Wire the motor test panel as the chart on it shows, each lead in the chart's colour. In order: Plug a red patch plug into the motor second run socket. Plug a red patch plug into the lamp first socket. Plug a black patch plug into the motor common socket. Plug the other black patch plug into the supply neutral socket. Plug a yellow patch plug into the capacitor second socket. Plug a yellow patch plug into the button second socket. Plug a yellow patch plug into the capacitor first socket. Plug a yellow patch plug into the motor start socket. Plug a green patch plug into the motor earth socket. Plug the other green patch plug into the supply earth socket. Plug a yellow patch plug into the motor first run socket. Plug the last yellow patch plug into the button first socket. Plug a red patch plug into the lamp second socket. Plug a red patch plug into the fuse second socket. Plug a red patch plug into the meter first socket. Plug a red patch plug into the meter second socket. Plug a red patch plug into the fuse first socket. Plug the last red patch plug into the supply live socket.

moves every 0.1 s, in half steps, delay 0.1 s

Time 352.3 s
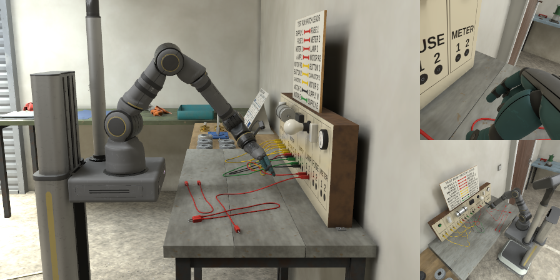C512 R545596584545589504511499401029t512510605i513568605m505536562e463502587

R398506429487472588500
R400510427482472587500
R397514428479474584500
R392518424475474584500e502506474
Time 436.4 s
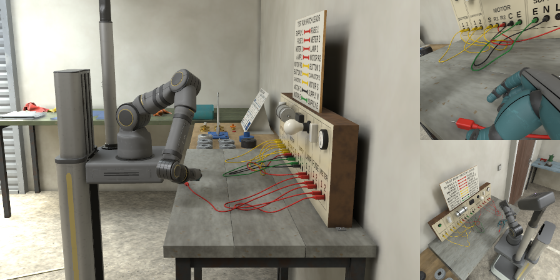C512 R479614624477553582596500528029t512511604i512568605m505536562e478528620

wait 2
R496502512t500503500i500497500
R494508525500502500500t500508500i500492500
R488518539t501503500i501497500
R486526545t501514498i502487498m500500498
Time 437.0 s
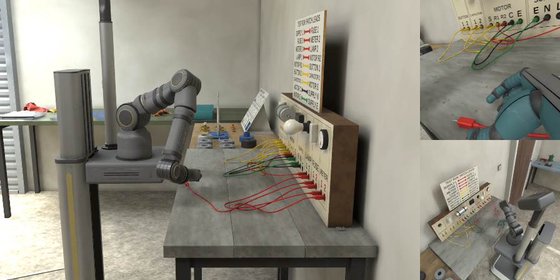C512 R479615626477553582596500527022t513515604i512563605m505536562e478527620

R487534540500502500500t500503500i500495500m499500500
R493538530t500503500i500497500m500500501
R494530518t500505499i500495499m500500501
Rt501518495i502482494m500500498
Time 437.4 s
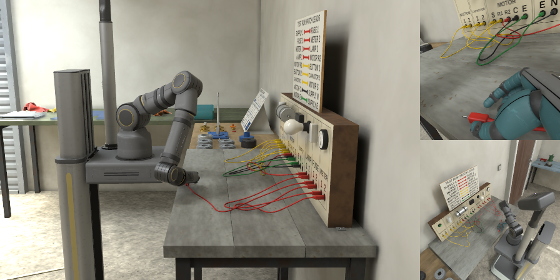C512 R477620632478553582597500526014t513521604i513558605m505536562e480530620

Rt500499500i500499500m500501500
Rt499494502i499507502m500500501
Rt499492502i499510502
Rt498493502
